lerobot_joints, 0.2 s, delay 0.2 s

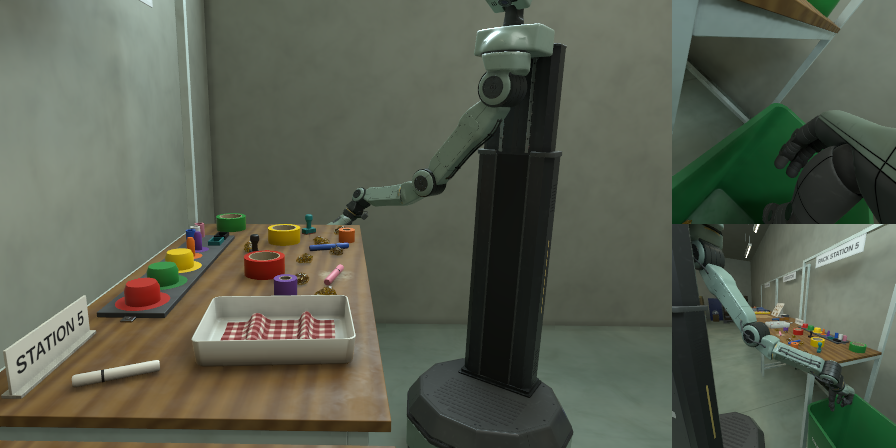R joints 97 33 46 34 -61 -67, 110 -648 688, 0 0 -100, 75 -67 0, 44, tips 19 25 148, 31 88 150, 9 88 150, -14 49 79. Torso joints 619. Base. Camera 1602 582 1246, -76 -62 -22, -63 77 1
{"j1.pos": 97.2, "j2.pos": 33.4, "j3.pos": 46.4, "j4.pos": 34.2, "j5.pos": -61.3, "j6.pos": -67.4, "grip.pos": 38, "thumb_x.pos": 19.0, "thumb_y.pos": 24.8, "thumb_z.pos": 148.3, "index_x.pos": 30.9, "index_y.pos": 88.0, "index_z.pos": 150.3, "middle_x.pos": 8.6, "middle_y.pos": 87.8, "middle_z.pos": 149.9, "ring_x.pos": -13.7, "ring_y.pos": 48.6, "ring_z.pos": 79.3, "t1.pos": 619.1, "forward.pos": 0.0, "left.pos": 0.0, "turn_left.pos": 0.0}

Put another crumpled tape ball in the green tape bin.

{"j1.pos": 95.4, "j2.pos": 26.5, "j3.pos": 67.7, "j4.pos": 29.0, "j5.pos": -70.7, "j6.pos": -53.3, "grip.pos": 48, "thumb_x.pos": 19.9, "thumb_y.pos": 19.1, "thumb_z.pos": 148.3, "index_x.pos": 30.9, "index_y.pos": 92.7, "index_z.pos": 149.5, "middle_x.pos": 8.6, "middle_y.pos": 93.4, "middle_z.pos": 149.8, "ring_x.pos": -13.7, "ring_y.pos": 48.6, "ring_z.pos": 79.4, "t1.pos": 619.1, "forward.pos": 0.0, "left.pos": 0.0, "turn_left.pos": 0.0}
